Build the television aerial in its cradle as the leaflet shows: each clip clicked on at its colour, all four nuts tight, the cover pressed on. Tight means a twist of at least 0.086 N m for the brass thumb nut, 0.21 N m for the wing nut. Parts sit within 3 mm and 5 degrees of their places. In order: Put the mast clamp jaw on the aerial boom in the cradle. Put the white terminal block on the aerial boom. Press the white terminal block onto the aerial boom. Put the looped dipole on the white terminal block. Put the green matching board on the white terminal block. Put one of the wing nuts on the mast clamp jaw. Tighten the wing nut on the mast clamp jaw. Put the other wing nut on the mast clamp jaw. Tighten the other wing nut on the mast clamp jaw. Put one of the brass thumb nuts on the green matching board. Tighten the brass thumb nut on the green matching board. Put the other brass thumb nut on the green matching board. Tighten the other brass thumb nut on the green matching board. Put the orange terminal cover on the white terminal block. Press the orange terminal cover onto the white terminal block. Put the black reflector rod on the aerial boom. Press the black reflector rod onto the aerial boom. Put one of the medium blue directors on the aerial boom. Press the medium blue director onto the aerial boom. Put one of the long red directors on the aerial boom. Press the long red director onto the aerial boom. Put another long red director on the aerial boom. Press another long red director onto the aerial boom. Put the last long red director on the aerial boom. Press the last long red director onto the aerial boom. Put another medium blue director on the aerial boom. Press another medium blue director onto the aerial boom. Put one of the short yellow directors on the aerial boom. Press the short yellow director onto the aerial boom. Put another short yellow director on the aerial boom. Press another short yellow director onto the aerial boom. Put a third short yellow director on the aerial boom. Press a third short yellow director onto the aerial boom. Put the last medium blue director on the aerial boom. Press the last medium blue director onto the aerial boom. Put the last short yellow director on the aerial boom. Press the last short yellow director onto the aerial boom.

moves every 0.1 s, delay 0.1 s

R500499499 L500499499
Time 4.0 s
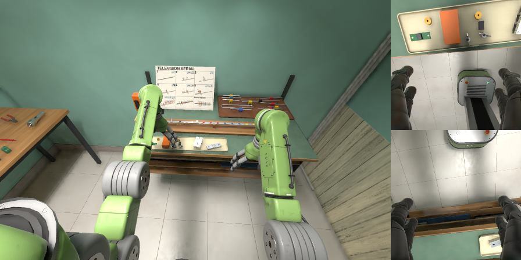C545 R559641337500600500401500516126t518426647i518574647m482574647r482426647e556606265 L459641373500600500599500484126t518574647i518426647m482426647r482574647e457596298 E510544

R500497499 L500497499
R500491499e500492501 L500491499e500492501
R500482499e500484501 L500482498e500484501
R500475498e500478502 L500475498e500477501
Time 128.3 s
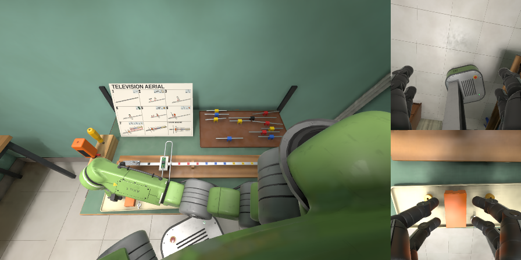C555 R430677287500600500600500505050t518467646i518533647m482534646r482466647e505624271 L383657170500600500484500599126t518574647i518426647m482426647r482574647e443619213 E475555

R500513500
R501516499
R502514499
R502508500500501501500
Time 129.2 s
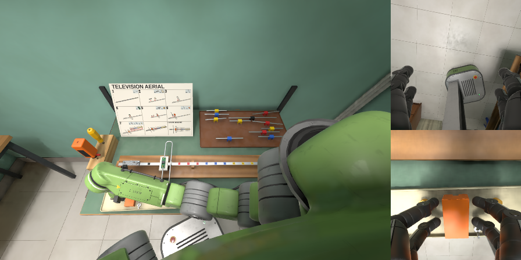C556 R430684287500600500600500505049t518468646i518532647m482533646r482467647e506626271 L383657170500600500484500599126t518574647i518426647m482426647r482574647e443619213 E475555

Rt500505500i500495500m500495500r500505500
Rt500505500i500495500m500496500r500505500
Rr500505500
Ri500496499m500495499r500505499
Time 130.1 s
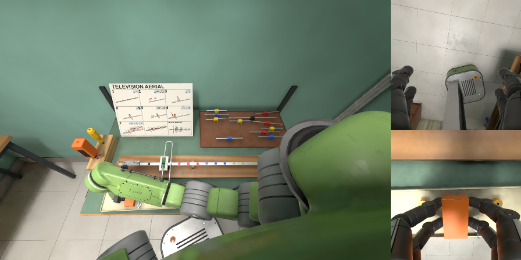C556 R430684287500600500600500505034t518474646i518525646m482524646r482474646e506626271 L383657170500600500484500599126t518574647i518426647m482426647r482574647e443619213 E475555

Rm500479493
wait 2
R503490499500501500500
R506480496500504500500
R517473489500512500500
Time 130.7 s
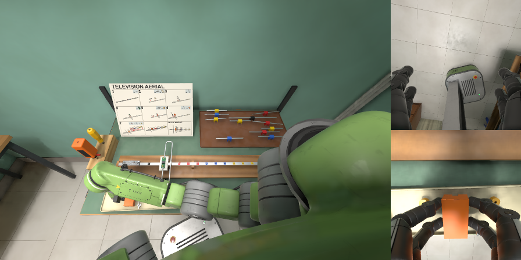C556 R431680286500600500600500502034t518474646i518525646m482524646r482474646e507625271 L383657170500600500484500599126t518574647i518426647m482426647r482574647e443619213 E475555

R530474482500522500500t500513496i500481494m500480493r500520494
R541482476500531500500
R547492474500536499500
R550497478499537499500
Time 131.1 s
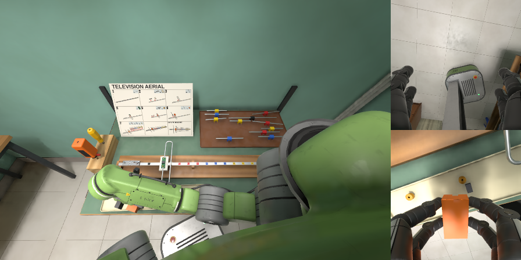C555 R446672278499600501593501462035t518474646i518525646m482524646r482474646e521628267 L383657170500600500484500599126t518574647i518426647m482426647r482574647e443619213 E475555

R549499485499538499500
R549500495499538499500
R549501505499538498500
R549500515499538498500
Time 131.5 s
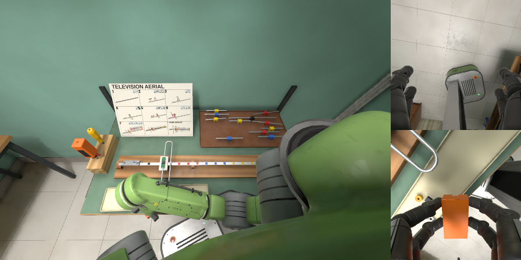C555 R467672275499600501559501420034t518474646i518525646m482524646r482474646e540631264 L383657170500600500484500599126t518574647i518426647m482426647r482574647e442619213 E475555

R548502522499537499500e539498491
R545509524500535499500e535498488
R540516522500530498500
R526520514500519499500
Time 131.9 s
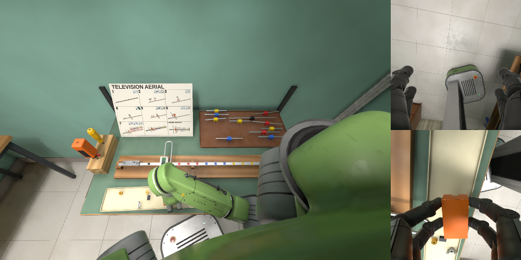C555 R485675284500600499514499401034t518474646i518525646m482524646r482474646e554632259 L383657170500600500484500599126t518574647i518426647m482426647r482574647e442619213 E475555

R511520507501509499500
R503513502
hold
hold
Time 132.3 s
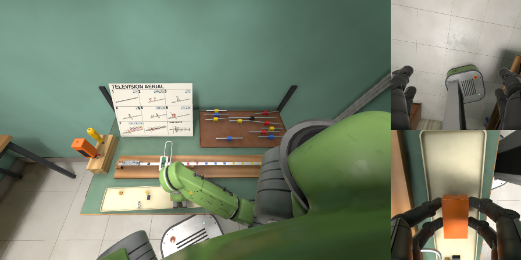C555 R487680286501600500506500400034t518474646i518525646m482524646r482474646e557634258 L383657170500600500484500599126t518574647i518426647m482426647r482574647e442619213 E475555

hold
R501501500
R501502500
R501504501
R500504501
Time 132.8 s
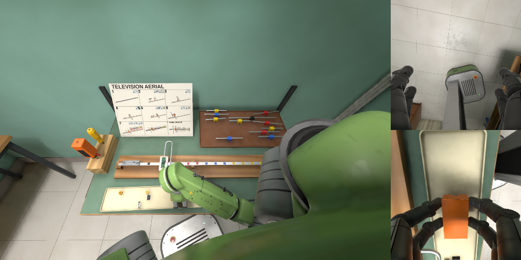C555 R487681286501600500506500400034t518474646i518525646m482524646r482474646e557634258 L383657170500600500484500599126t518574647i518426647m482426647r482574647e442619213 E475555

R500505500
R501505500
R501504500
R501504500
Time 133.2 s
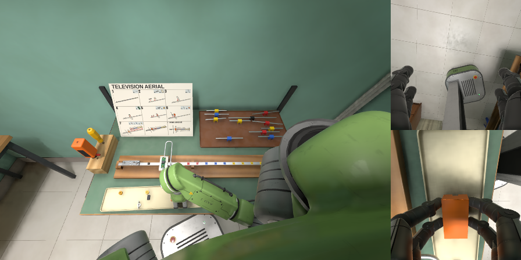C555 R488683286501600500506500400034t518474646i518525646m482524646r482474646e557635258 L383657170500600500484500599126t518574647i518426647m482426647r482574647e442619213 E475555

R501504500
hold
R500501500
hold
hold
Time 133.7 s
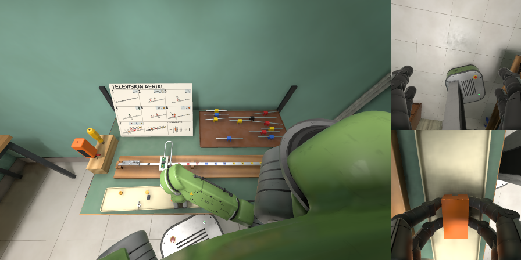C555 R487684286501600500506500400037t518473646i518526646m482526646r482472646e557635258 L383657170500600500484500599126t518574647i518426647m482426647r482574647e442619213 E475555

Rt500510497i500486496m500485495r500515495
Rt500503499i500495499m500495499r500505499
Rt500499500i500501500m500501500r500499500
Rt500499500i500501500m500501500r500499500
Rt500498500i500502500m500502500r500499500
Rt500498500i500502500m500502500r500498500
Rt500496500i500504500m500504500r500496500
Rt500498500i500503500m500503500
Rt500498500i500503500m500503500r500498500
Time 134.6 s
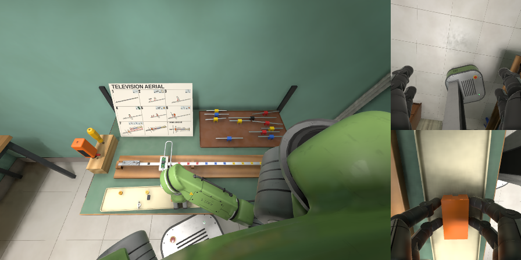C555 R487684286501600500506500400044t518470646i518529646m482529646r482470646e557635258 L383657170500600500484500599126t518574647i518426647m482426647r482574647e442619213 E475555

Ri500502500m500502500
Rm500502500
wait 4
R500500501
hold
hold
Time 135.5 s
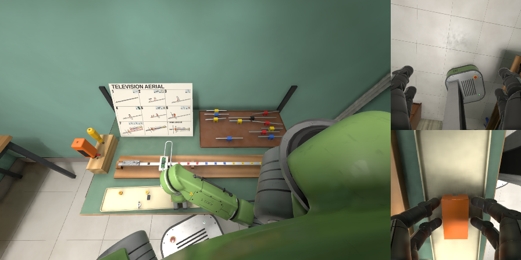C555 R487684286501600500506500400047t518468646i518531646m482532646r482468646e557636258 L383657170500600500484500599126t518574647i518426647m482426647r482574647e442619213 E475555

hold
R501494500
R501489500
R501488500
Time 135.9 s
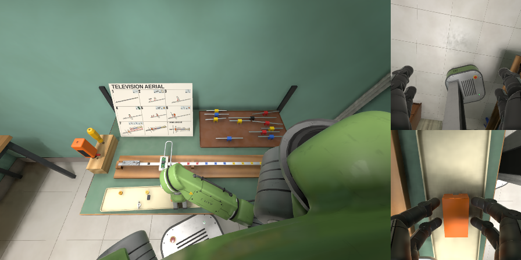C555 R487682286501600500506500400047t518468646i518531646m482532646r482468646e557635258 L383657170500600500484500599126t518574647i518426647m482426647r482574647e442619213 E475555

R500490500
R501494500
hold
hold
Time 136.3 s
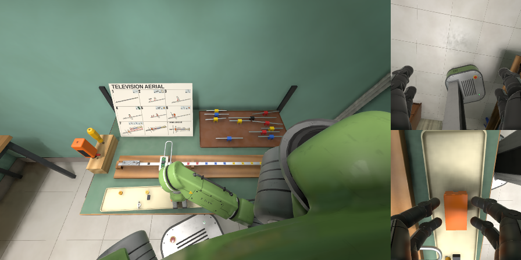C555 R487679286501600500506500400047t518468646i518531646m482532646r482468646e557634258 L383657170500600500484500599126t518574647i518426647m482426647r482574647e442619213 E475555

hold
R499491500500501500500t500505500i500495500m500495500r500505500
R496481500500503501500t500511500i500489500m500489500r500511500
R487476500501512501500t500511500i500488500m500489500r500512500
R477477499503522501500t500511500i500488500m500488500r500512500
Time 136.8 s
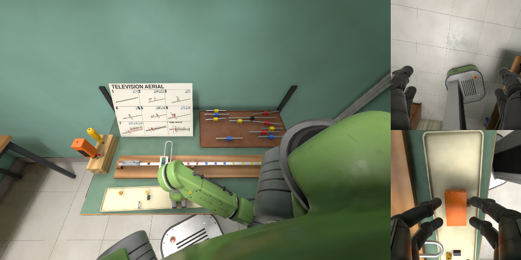C555 R486674286500600501502501400033t518476646i518525646m482525646r482475647e554632259 L383657170500600500484500599126t518574647i518426647m482426647r482574647e442619213 E475555

R468485498504530501500t500501500i500498500m500498500r500503500e473493512 Le500501500
R463496498504533502500t500507498i500490497m500490497r500510497e470497511
R462502498504535503500t500503500i500496500m500497500r500504500e468504509
R462503498504535504500t500504500i500495499m500495499r500505499
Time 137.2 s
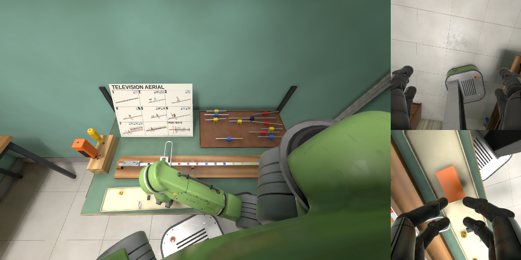C555 R474670285500600506465505406020t518482646i518518646m482518646r482483646e545631263 L383658170500600500484500599126t518574647i518426647m482426647r482574647e442620213 E475555

R462503497504535505500t500508497i500488496m500488496r500512496
R462503497504535505500t500499500i500500501m500500501r500500501
R463504498504535506500t500505498i500493498m500494498r500507498
R463504498504534507500t500496503i500507503m500506503r500493503
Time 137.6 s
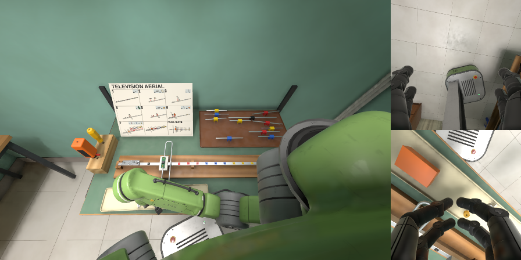C555 R456671284500599513419507442005t518488645i518509645m482510644r482491645e526634266 L383657170500600500484500599126t518574647i518426647m482426647r482574647e442620212 E475555

R465506498504532507500t500498502i500505502
R469508498504528507500r500494502
R480513499503519505500
R490515500501511504500
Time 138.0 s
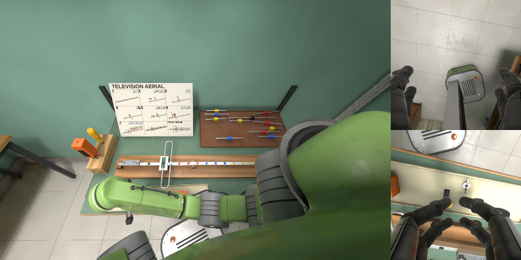C555 R441674283499598520402502482012t518486647i518514647m482514646r482486646e515637266 L383657170500600500484500599126t518574647i518426647m482426647r482574647e443620213 E475555

R498510500
R501503500
hold
hold
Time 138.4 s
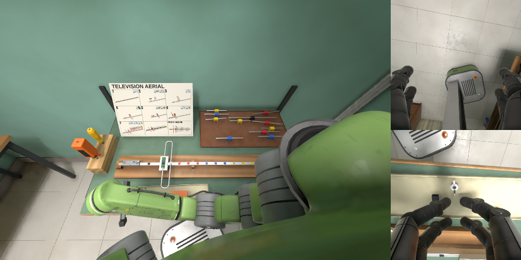C555 R440678283498598520401500489013t518486647i518514647m482514646r482486646e515638266 L383657170500600500484500599126t518574647i518426647m482426647r482574647e442620213 E475555

R501506501
R502513501
R502515501
R501513501
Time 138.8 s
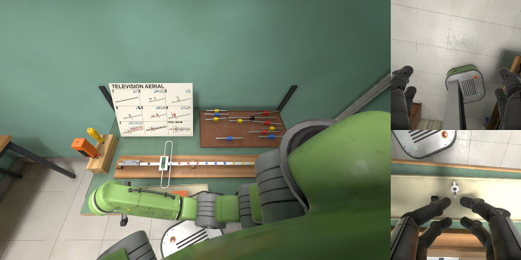C555 R440680283498598520401500488013t518486647i518514647m482514647r482486646e516639266 L383657170500600500484500599126t518574647i518426647m482426647r482574647e442620213 E475555

R501508500
hold
hold
hold
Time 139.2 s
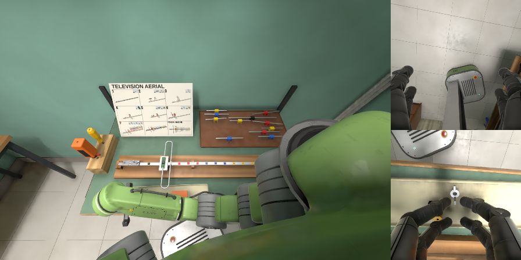C555 R440684284497598520401500488013t518486647i518514647m482514647r482486646e517640266 L383657170500600500484500599126t518574647i518426647m482426647r482574647e442620213 E475555

Rt500505500i500495500m500495500r500505500
hold
Rt500505500i500494500m500495500r500505500
Rt500505500i500494500m500495500r500505500
Rt500505500i500494500m500495500r500505500
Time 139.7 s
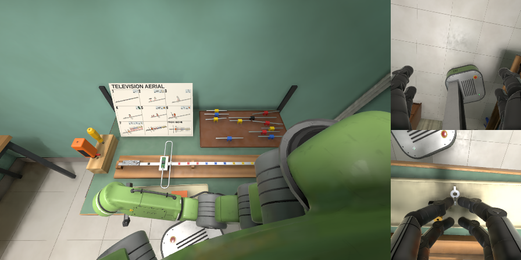C555 R440684284497598520401500488003t518490647i518510647m482510647r482490647e517640266 L383657170500600500484500599126t518574647i518426647m482426647r482574647e442620213 E475555

Rt500501500i500499500m500495500r500505500
Rt500506497i500490495m500492496r500508496
Rt500513493i500481489m500484491r500516491
Rt500518490i500475485m500477486r500523486
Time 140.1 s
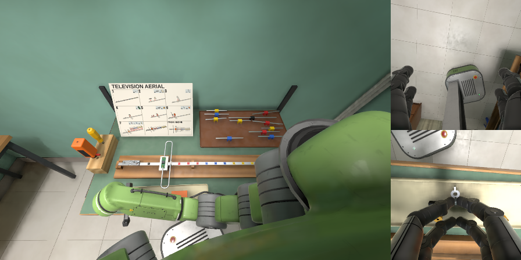C555 R440684284497598520401500488000t518493647i518507647m482506647r482494646e517640266 L383657170500600500484500599126t518574647i518426647m482426647r482574647e442620213 E475555

Rt500517491i500476486m500478487r500521487
Rt500517491i500476486r500522487
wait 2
R500493502500495499500
R498486505499488497500
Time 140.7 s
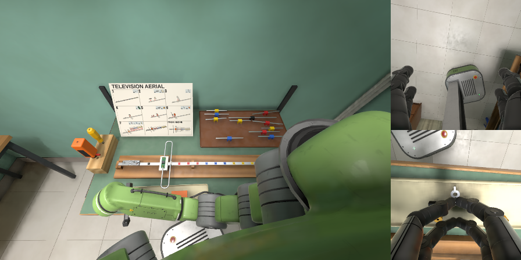C555 R440684284497598520401500487000t518494646i518507646m482505646r482495645e516639266 L383657170500600500484500599126t518574647i518426647m482426647r482574647e442620213 E475555

R495485508498478495500
R492487511496469494500
R491490512495463494500
R491491513496462494500
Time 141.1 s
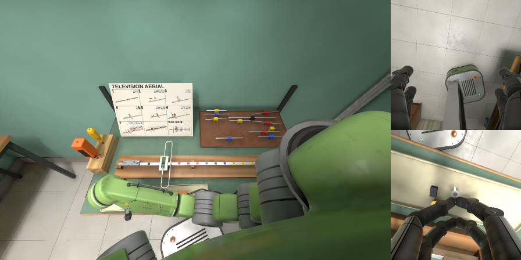C555 R437678287498599515412505453000t518494646i518507646m482505646r482495645e511636268 L383657170500600500484500599126t518574647i518426647m482426647r482574647e442620213 E475555

R490491513496461495500
R490491513496461496500
R491492513495460497500
R491491514495460497500
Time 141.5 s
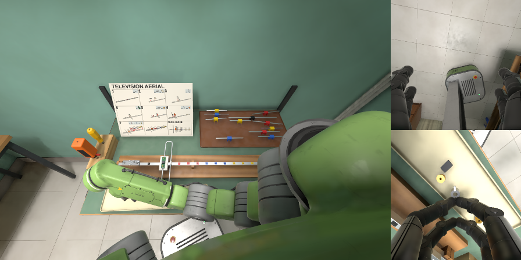C556 R432675292499600508452506413000t518494646i518507646m482505646r482495645e506631272 L383657170500600500484500599126t518574647i518426647m482426647r482574647e442620212 E475555

R491491513496461498500
R491492513496461499500
R491492513495460500500
R491491513495460501500
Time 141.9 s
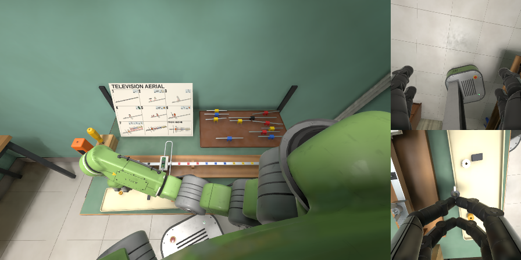C556 R429672297500600501500501400000t518494646i518507646m482505646r482495645e501626276 L383657170500600500484500599126t518574647i518426647m482426647r482574647e443620212 E475555

R491491513495461502500
R491491512496461502500
R491491513496461503500
R490491513495460504500
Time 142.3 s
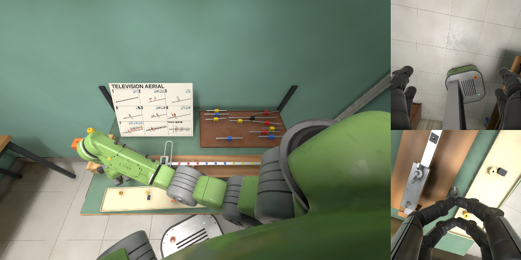C556 R424668303500600492561494421000t518494646i518507646m482505646r482495645e494618282 L383657170500600500484500599126t518574647i518426647m482426647r482574647e443620212 E475555

R491492513495461505500
R491491512495461506500
R492492512495463506500
R492493511496466506500
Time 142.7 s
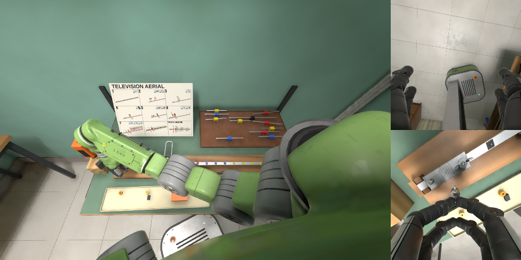C556 R419665308500599484594494467000t518494646i518507646m482505646r482495645e489610288 L383657170500600500484500599126t518574647i518426647m482426647r482574647e443620212 E475555

R495498508497474505500
R497502505498483504500
R499503502499491502500
hold
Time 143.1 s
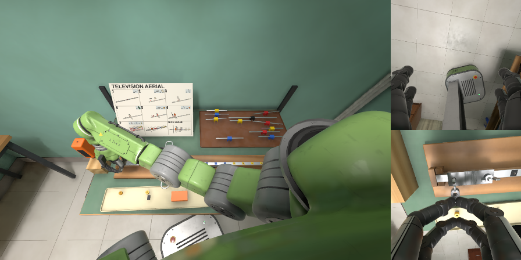C556 R417665311501598479600499501000t518494646i518507646m482505646r482495645e486607291 L383657170500600500484500599126t518574647i518426647m482426647r482574647e443620212 E475555

hold
hold
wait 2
R502499499
hold
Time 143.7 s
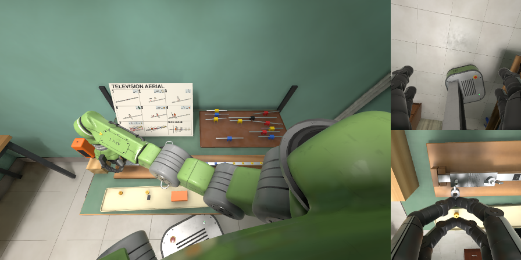C556 R416665311501598480600500502000t518494646i518507646m482505646r482495645e486607291 L383657170500600500484500599126t518574647i518426647m482426647r482574647e443620212 E475555

hold
hold
R502499501
R502500503
R502501504
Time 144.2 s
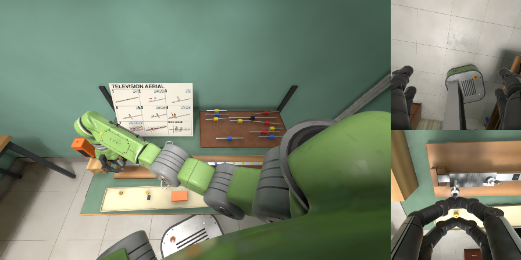C556 R417665312501598480600500502000t518494646i518507646m482505646r482495645e486607291 L383657170500600500484500599126t518574647i518426647m482426647r482574647e443620212 E475555

R502501504
R503502503
R502503502
R502503501
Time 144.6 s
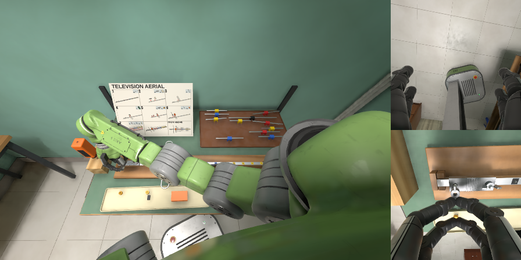C556 R417666313501598479600500502000t518494646i518507646m482505646r482495645e486607292 L383657170500600500484500599126t518574647i518426647m482426647r482574647e443620212 E475555

R501502500
R501502499
R501502499
R502503499
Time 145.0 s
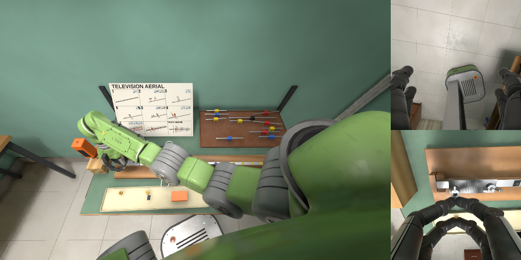C556 R417668313501598480600500502000t518494646i518507646m482505646r482495645e486607292 L383657170500600500484500599126t518574647i518426647m482426647r482574647e443620212 E475555

R502503500
R501504500
R501504499
R501503499
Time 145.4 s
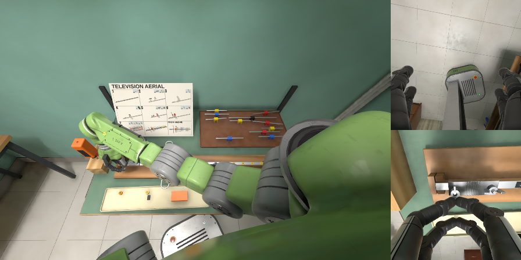C556 R417670313501598480600500502000t518494646i518507646m482505646r482495645e486608292 L383657170500600500484500599126t518574647i518426647m482426647r482574647e443620212 E475555

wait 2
Rt500513493i500482491m500483491r500517491
Rt500505498i500494497m500494497r500506497
Rt500499500i500501500m500501500r500499500
Rt500499500i500501500m500501500r500499500
Rt500498500i500501500m500502500r500499500
Rt500498500i500502500m500502500r500498500
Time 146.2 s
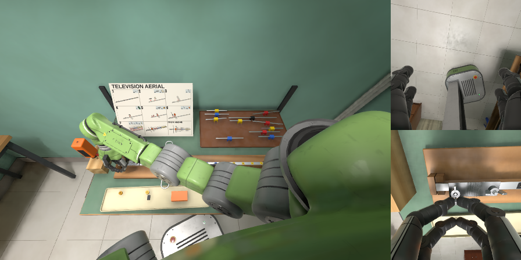C556 R417670313501598480600500502002t518491647i518509647m482508646r482493646e486608292 L383657170500600500484500599126t518574647i518426647m482426647r482574647e443620212 E475555

Rt500496500i500504500m500503500r500497500
hold
Rm500503500r500497500
Rr500497500
hold
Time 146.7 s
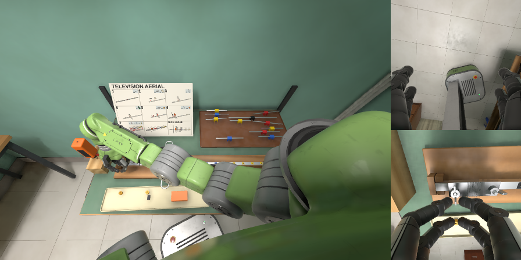C556 R417670313501598480600500502009t518488647i518512647m482510646r482490646e486608292 L383657170500600500484500599126t518574647i518426647m482426647r482574647e443620212 E475555

Rm500502501r500498501
hold
hold
R502499501506499501500
R502499503512498501500e505504488
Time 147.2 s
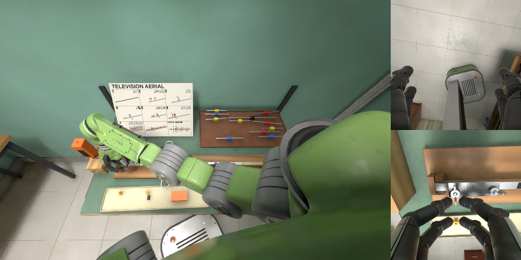C556 R417670314500598483600500502009t518488647i518513647m482513647r482487647e487609291 L383657170500600500484500599126t518574647i518426647m482426647r482574647e443620212 E475555

R502500503514498500500
R500500503513502500500
R498501503509522499500
R494499502503544500500
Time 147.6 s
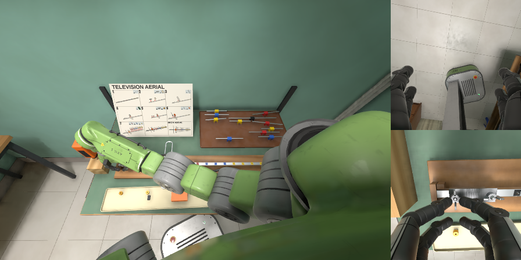C555 R416671316500600500600500491009t518487647i518513647m482513647r482487647e488612287 L383658170500600500484500599126t518574647i518426647m482426647r482574647e443620213 E475555

R493499503500554500500
R494500504500556500500
R495499506500557500500
R497499506500557501500
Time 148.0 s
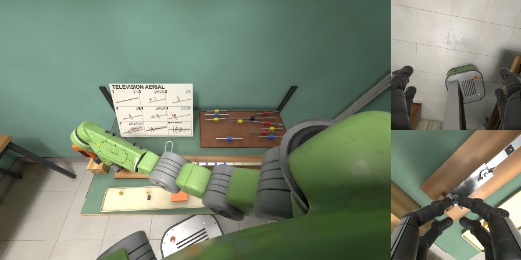C556 R413671318501600500562500422010t518487647i518513647m482513647r482487647e484612288 L383658170500600500484500599126t518574647i518426647m482426647r482574647e443620212 E475555

R499499507500557501500
R500499508500557500500t501500500
R502499508500557500500
R504499508500557500500
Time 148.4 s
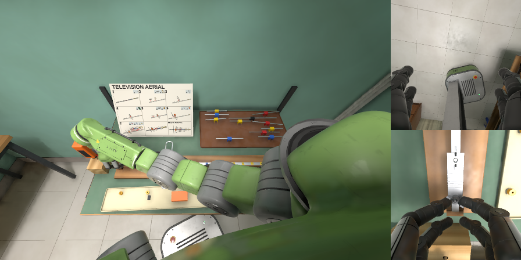C556 R412671321501600500485500401011t518486647i518513647m482513647r482487647e483612290 L383658170500600500484500599126t518574647i518426647m482426647r482574647e443620212 E475555

R506499507500557500500
R507499506500557500500
R508499505500556500500
R509499503500556500500t501501499
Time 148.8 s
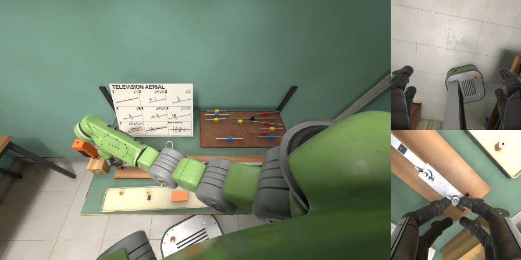C556 R414671324501600500417500445011t518486647i518514647m482513647r482487647e484614291 L383658170500600500484500599126t518574647i518426647m482426647r482574647e443620212 E475555

R510499501500557500500i500499499
R509499500500549501500
R503499500500510500500t500502499i500498499
R496498499500467500500
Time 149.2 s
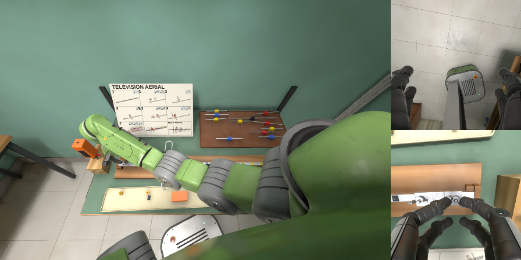C556 R417671325500600499400500497011t519487646i518514647m482513647r482487647e486617291 L383658170500600500484500599126t518574647i518426647m482426647r482574647e443620212 E475555

R493494497500445500500
R493492496500441500500t500501500i500500501
R494491494501441500500t500500501
R495493492501441500500t500499501
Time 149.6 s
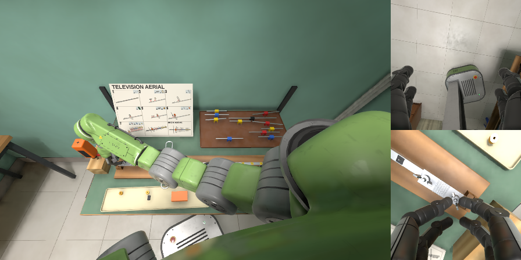C556 R414669323500600500434500425009t519488646i518513647m482513647r482487647e483613291 L383658170500600500484500599126t518574647i518426647m482426647r482574647e443620212 E475555

R498496491500441500500
R500498491500441500500
R502499491500441500500
R503499491500440500500
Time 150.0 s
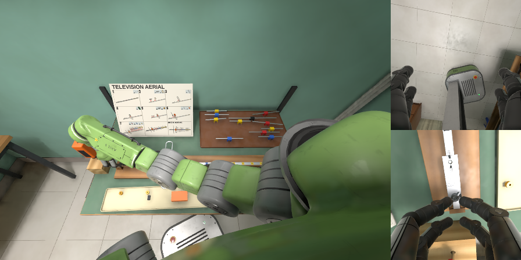C556 R413668320500600500504500400010t519487647i518513647m482513647r482487647e483611290 L383658170500600500484500599126t518574647i518426647m482426647r482574647e443620212 E475555

R504500491500441500500
R506499492500441500500
R508499493500441500500
R509499495500441500500
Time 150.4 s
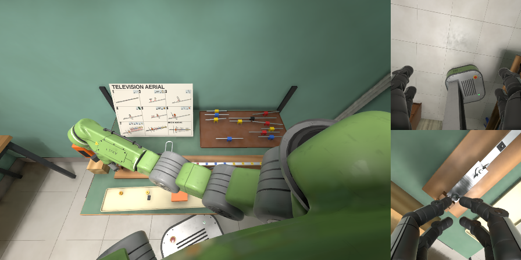C556 R414668317500600500585500447010t519487647i518513647m482513647r482487647e486612287 L383658170500600500484500599126t518574647i518426647m482426647r482574647e443620212 E475555

R510502497500441500500
R510504499500445500500
R507507500500465500500
R503508500500490500500
